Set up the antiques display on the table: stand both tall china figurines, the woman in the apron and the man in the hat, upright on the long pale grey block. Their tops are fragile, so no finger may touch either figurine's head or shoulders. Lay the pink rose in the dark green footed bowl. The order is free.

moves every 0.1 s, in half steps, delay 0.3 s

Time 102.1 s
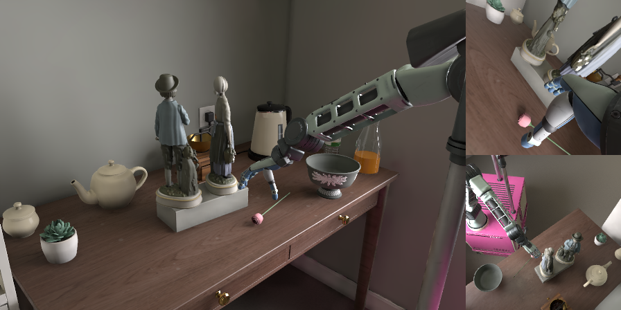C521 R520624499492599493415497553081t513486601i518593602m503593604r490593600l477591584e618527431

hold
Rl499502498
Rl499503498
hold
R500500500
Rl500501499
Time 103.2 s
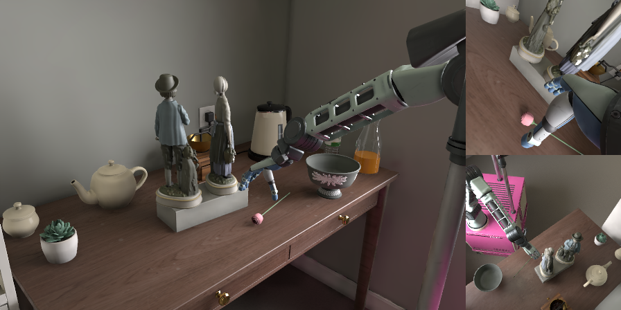C521 R520625500492599488417500556081t513486601i518593602m503593604r490593600l477590584e616528432

R505558505t500508501i500490500m500488500r500488500
R505560505t500505500i500495500m500495500r500496500l500496501
R503552503t500506500i500494500m500495500r500496500
R502544499t500506500m500496500r500496500
R499534498t500505501m500499500
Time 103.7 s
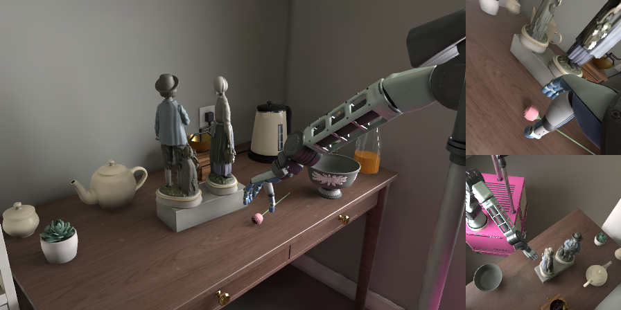C521 R521637501492599488417500556068t513498604i518578605m504578605r490578602l477577591e613530437

R499516498t501517500i500491500m500495500
R501504498t500501500i500500501m500499500l499503499
Ri500502500
hold
Rt500504500i500497500m500496500r500496500l499499499
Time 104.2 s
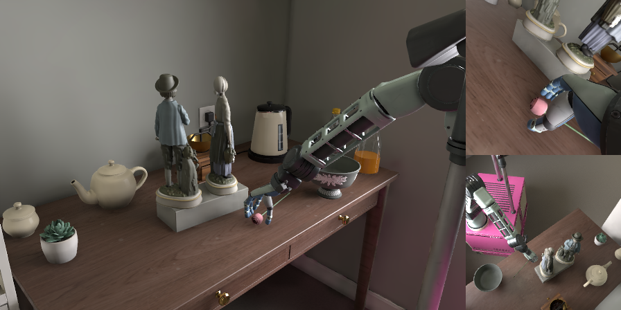C521 R522646502492599488417500556047t513511605i518569605m504573605r490574602l478573592e611532445

Rt500512500i500488500m500488500r500488500l499491499
Ri500488500m500488500r500488500
Rt500511500i500488500m500488500r500488500
Rt500501500i500498500m500499500l500495499
Rt500506498i500496499m500499499r500494500l500494500
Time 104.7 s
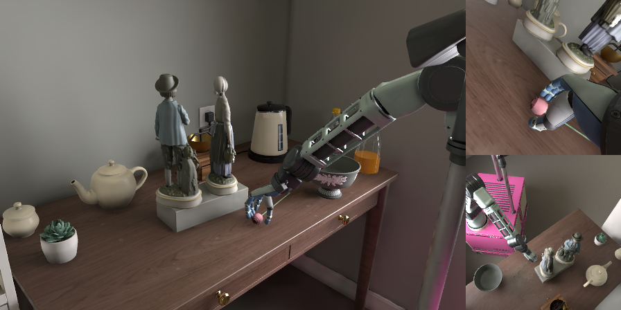C521 R522646501492599488417500556039t513514605i518566606m504566605r490566602l477566593e611532445

Rt501512497i500494498m500498499
Rt501514497i500492498m500496499
Ri499492498m500495499r500499500l500498500
Rt501512497i499491498r500498500l500498500
Rt501513497m500495499l500498500
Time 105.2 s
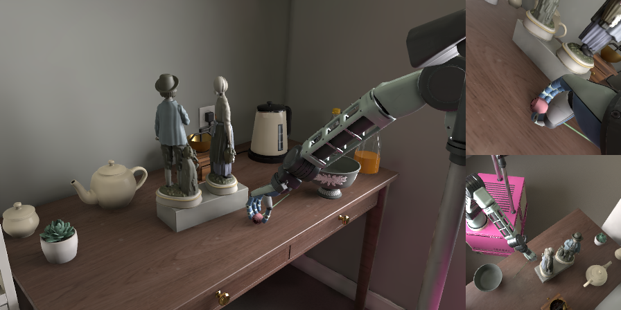C521 R522646501492599488417500556027t513520604i518559605m504560605r490556602l477558592e611532445

hold
hold
R502478499
R502456499
R504430501
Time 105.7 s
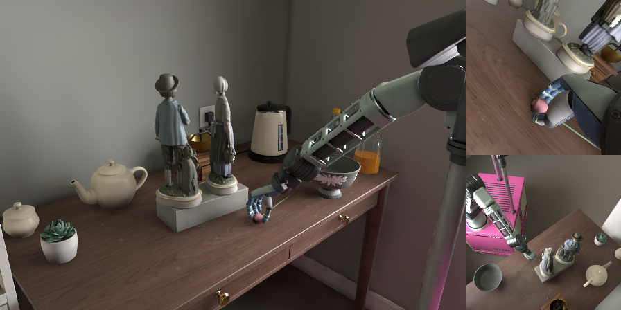C521 R522646501492599488417500556026t513521604i517559605m503560605r490554602l477556592e611532445

R509410504503500497500
R531402514509500494500
R555408528514500490500
R581434544519500486500
R593462553523500485500
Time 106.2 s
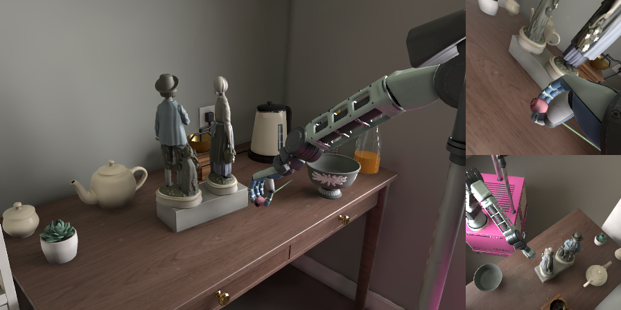C521 R523630502493599489417500556026t513521604i517559605m503560605r490554602l477556592e615529437

R599474560520500488500
R599476568516500489500e539490500
R596480571511500493500e533492506
R591480568507500494500
R594478572507500496500
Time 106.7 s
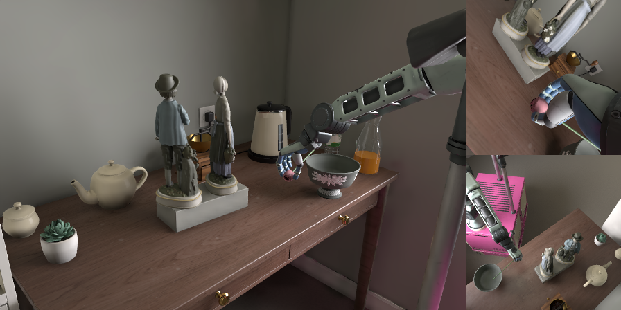C521 R547616517504600506417500556026t513521604i517559605m503560605r490554602l477556592e629523431

R590478571505500496500
R582480565503500497500
R572484557
R555486543502500499500
R536490527
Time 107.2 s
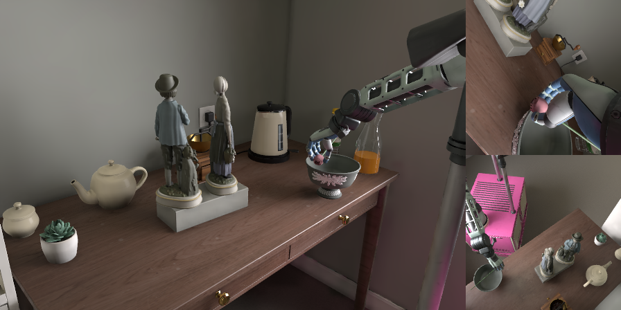C521 R572611537508599512417500556026t513521604i517559605m503560605r490554602l477556592e637522434

R518494514
hold
hold
hold
hold
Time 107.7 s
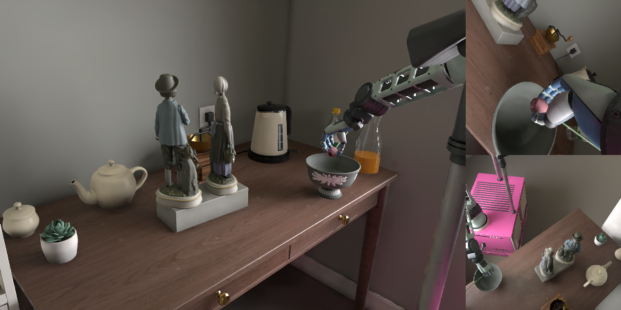C521 R583609545509599513417500556026t513521604i517559605m503560605r490554602l477556592e639522437

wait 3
R499512498
R499530498
R499540498
R501544498
R502548499
R500546500
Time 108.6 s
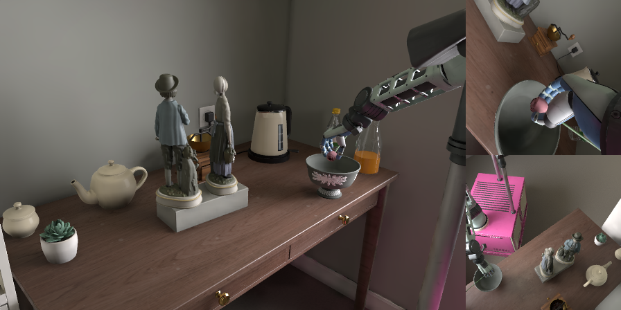C521 R583613545509599513417500556026t513521604i517559605m503560605r490554602l477556592e638522438

R500544500t500513497m500494498e480508518
R502546499
R499542498
R502532499
R501518498
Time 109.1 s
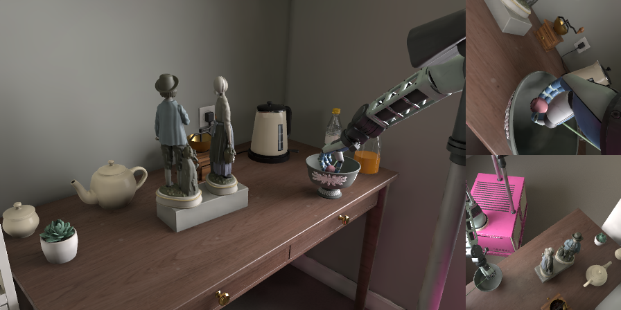C521 R583626546509599513417500556026t512521604i517559605m503559605r490554602l477556592e634524443

hold
hold
hold
Rt500507498i500496499m500498499
Rt500501500i500499500m500499500
Rt500499500i500502500m500501500r500502500l500502500
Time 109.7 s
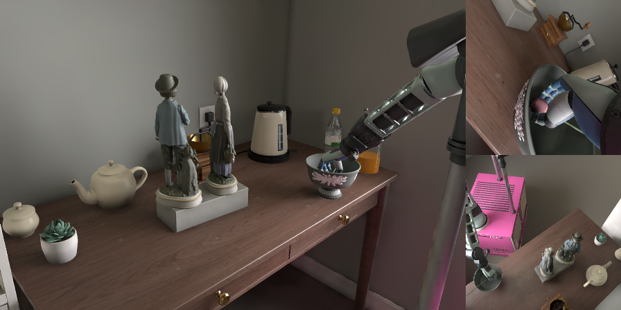C521 R584633546509599513417500556026t512520604i517559605m503559605r490554602l477556592e632525447

R499498498t500498500i500503500m500503500r500503500l500503500
Rt500497500i500504500m500504500r500505500l500505500
Rt500494500i500505500m500505500r500509500l500509500
Ri500503500m500503500r500510500l500509500
Ri500502500r500507500
Rt501499500
hold
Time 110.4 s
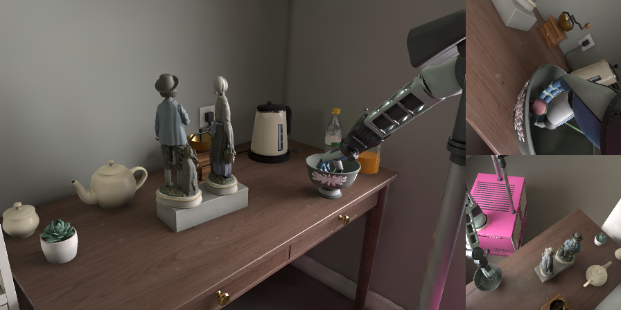C521 R584633546509599513417500556035t512516604i517563605m503564605r490559602l477561592e632525447

R499486498
R501466498
R501440498
R499414498
R499398498
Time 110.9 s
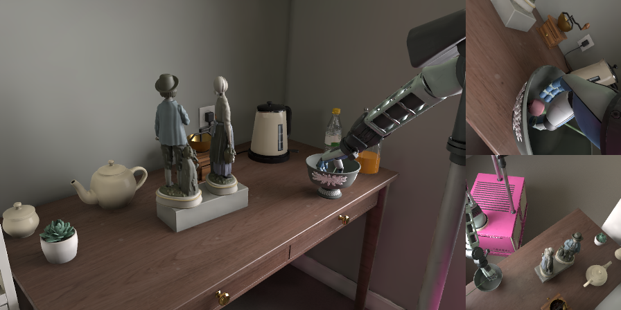C521 R584631546509599513417500556040t513513604i517565605m503565605r490566602l477567592e632525446

R501390498
R501388498
R499392498
R499412498
R501432498
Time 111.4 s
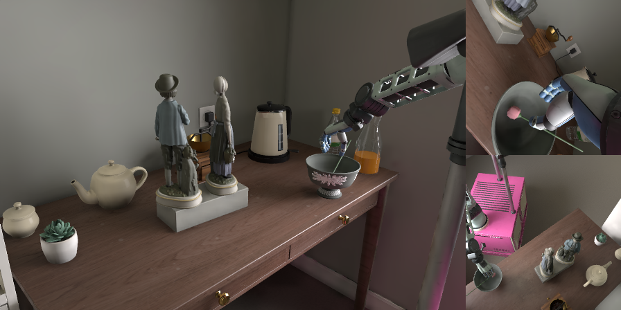C521 R584606546509599513417500556040t513513604i517565605m503565605r490566602l477567592e639522437

R501458498
R499482498
hold
hold
hold
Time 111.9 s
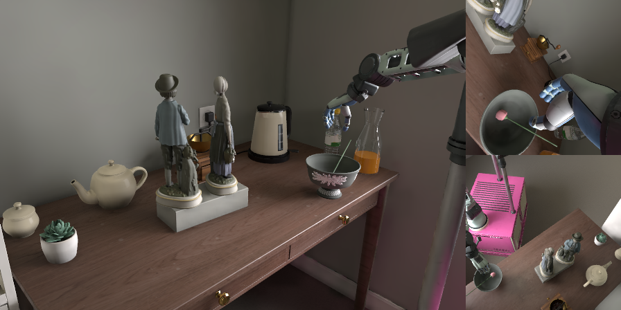C521 R584588546509599513417500556040t513513604i517565605m503565605r490566602l477567592e645521433

hold
hold
hold
hold
hold
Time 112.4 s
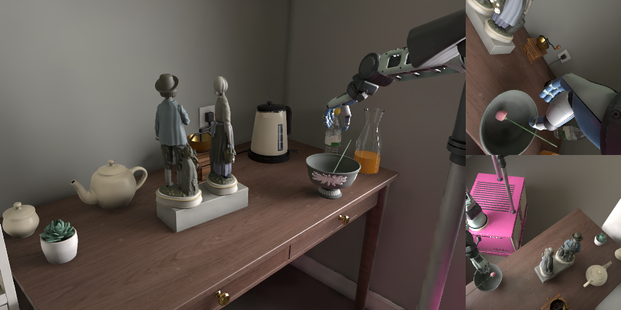C521 R583588546509599513417500556040t513513604i517565605m503565605r490566602l477567592e645521433

hold
hold
hold
hold
hold
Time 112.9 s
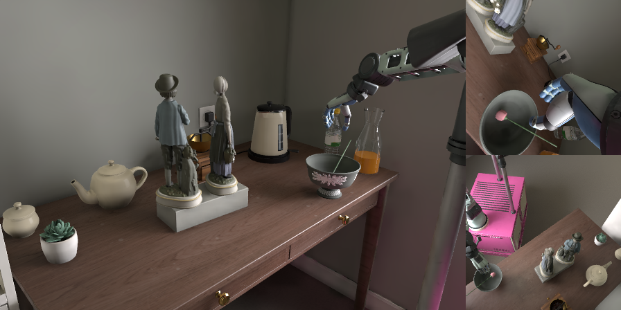C521 R583588546509599513417500556040t513513604i517565605m503565605r490566602l477567592e645521433

done
